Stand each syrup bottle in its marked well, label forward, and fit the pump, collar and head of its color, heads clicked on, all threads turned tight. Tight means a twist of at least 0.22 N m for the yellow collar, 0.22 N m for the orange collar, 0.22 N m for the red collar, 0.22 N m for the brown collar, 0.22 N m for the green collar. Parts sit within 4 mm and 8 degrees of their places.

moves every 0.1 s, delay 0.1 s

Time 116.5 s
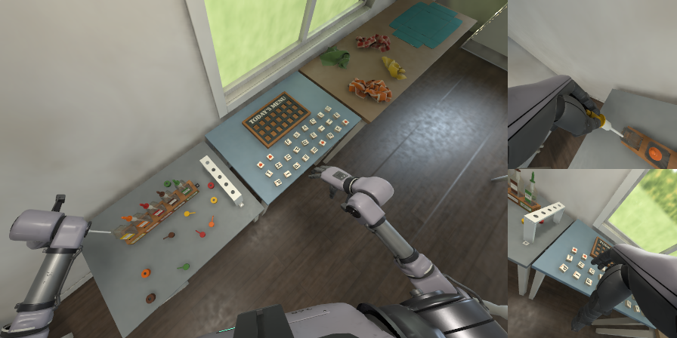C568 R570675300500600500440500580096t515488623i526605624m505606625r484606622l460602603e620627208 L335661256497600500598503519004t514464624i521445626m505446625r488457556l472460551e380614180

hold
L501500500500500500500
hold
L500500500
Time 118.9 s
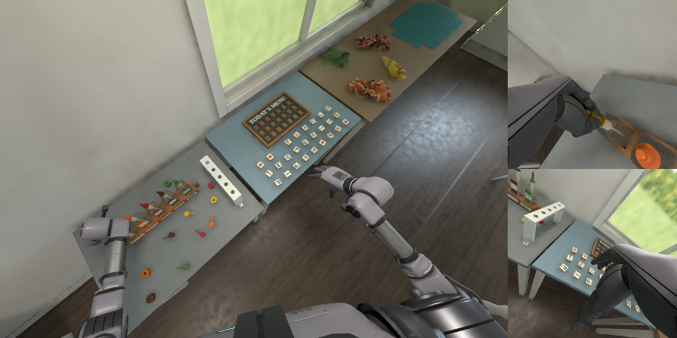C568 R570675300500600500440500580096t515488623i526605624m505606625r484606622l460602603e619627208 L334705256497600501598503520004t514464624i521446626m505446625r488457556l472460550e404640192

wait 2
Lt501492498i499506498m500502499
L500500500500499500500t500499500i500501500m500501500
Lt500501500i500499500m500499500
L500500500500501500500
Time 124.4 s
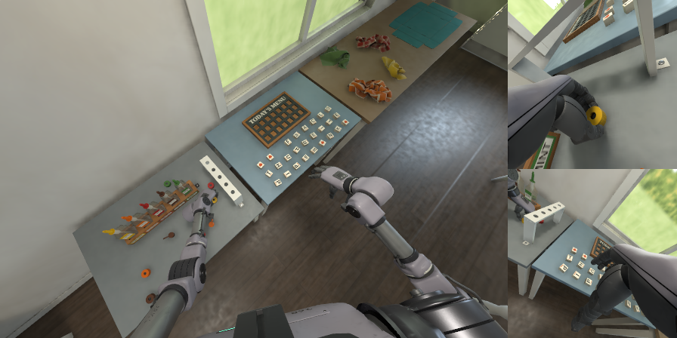C568 R570675300500600500440500580096t515488623i526605624m505606625r484606622l460602603e619627208 L439751300500600500469500405030t515477624i522431626m505432625r489459562l473462556e449649221

L495459506501485500500l500500498
L490448512500477500500t502479494r500499497l500500498
L482444521500472500500
L475446531500469500500m500510496r500499497l500499498
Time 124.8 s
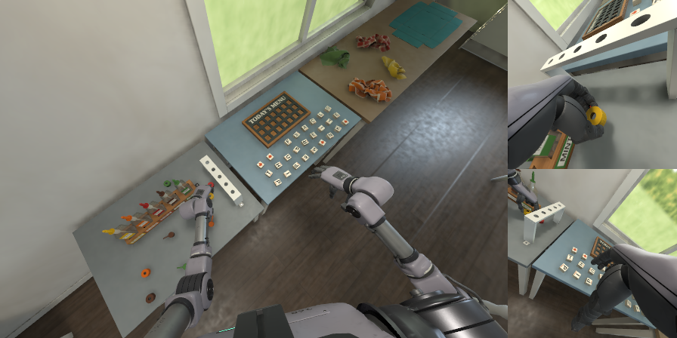C568 R570675300500600500440500580096t515488623i526605624m505606625r484606622l460602603e619627208 L435732305501600500497500400030t515477624i522431625m505432625r488459559l473462554e456651212

L471449535500469501500
L469450536500469501500
L467449533500469501500r500499499l500499498
L466446521500468500500
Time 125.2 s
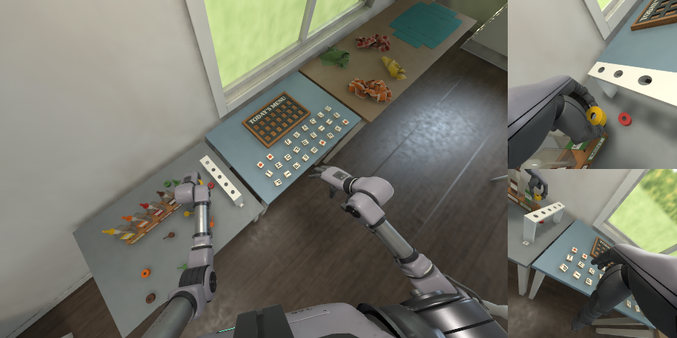C568 R570675300500600500440500580096t515488623i526605624m505606625r484606622l460602603e619627208 L423711319500600500539500408030t515477624i522431625m505432625r488458557l473461552e456649220

L469445507500469500500
L474444488500469501500
L479447473500470501500
L484452459500470500500
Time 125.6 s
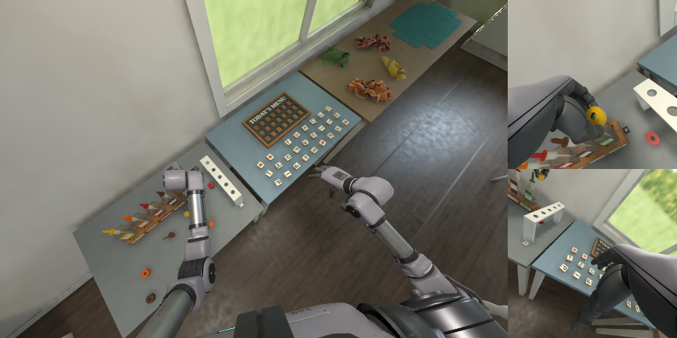C568 R570675300500600500440500580096t515488623i526605624m505606625r484606622l460602603e620627208 L412689315500600501575500434030t515477624i522431625m505432625r488457556l472461551e457649222

L487460452499470500500
L489479450499470500500
L490500453499471500500
L493515468499477500500
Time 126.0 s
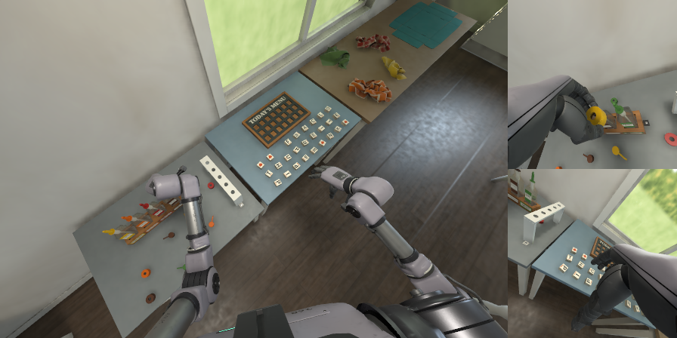C568 R570675300500600500440500580096t515488623i526605624m505606625r484606622l460602603e620627208 L407679296500600501595500470030t515477624i522431625m505432625r488457556l472461551e460651214

L497520485499485500500
L500515498499493500500
hold
L500501500
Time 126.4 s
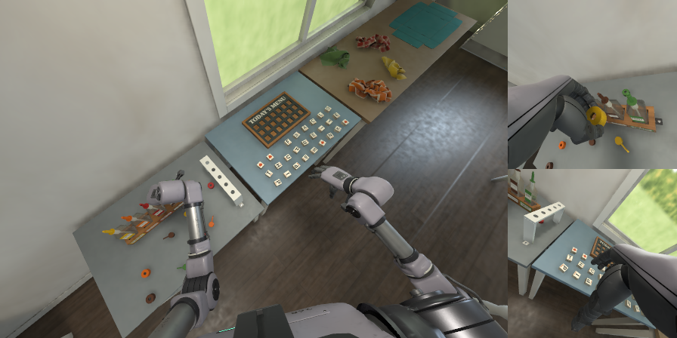C568 R570675300500600500440500580096t515488623i526605624m505606625r484606622l460602603e619627208 L406685292500600501599500484030t515477624i522431625m505432625r488457556l472461551e459651213

hold
B501500501
B504502508
B511506520
B519511536
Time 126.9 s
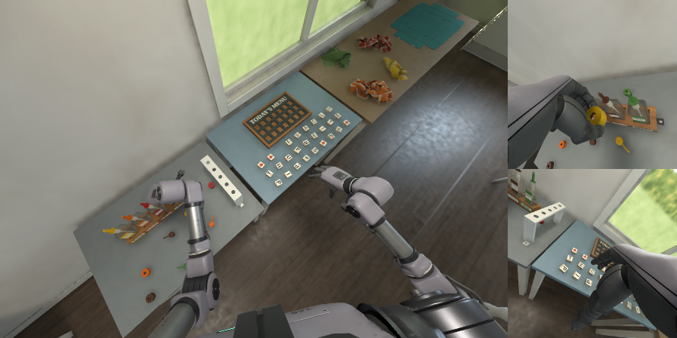C568 R567675302500600500439500579096t515488623i526605624m505606625r484606622l460602603e618627211 L404685291500600500599500485030t515477624i522431625m505432625r488457556l472461551e458651213

B526517550
B531521561
B536524569
B538525574
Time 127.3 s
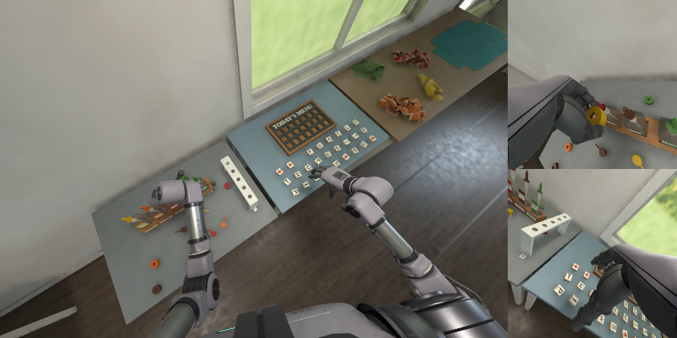C569 R561674306500600500437500578096t515488623i526605624m505606625r484606622l460602603e615626216 L399683290500600501599500488030t515477624i522431625m505432625r488457556l472461551e455650213

B539526577
B539526577
L500500499499500501500 B537524572
B532521563
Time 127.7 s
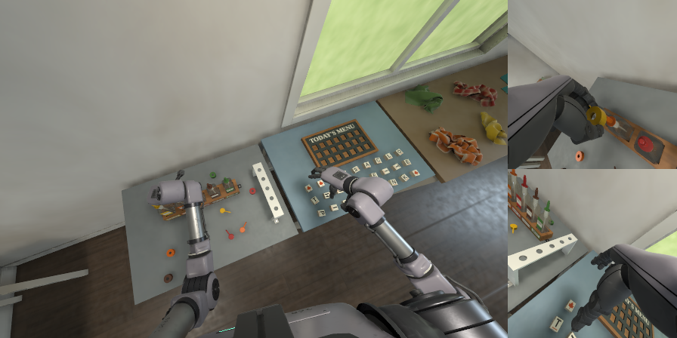C569 R562675304500600500436500577096t515488623i526605624m505606625r484606622l460602603e617627214 L400684288500600500599500488030t515477624i522431625m505432625r488457556l472461551e457651211

B526517550
B520513539
B512508524
hold
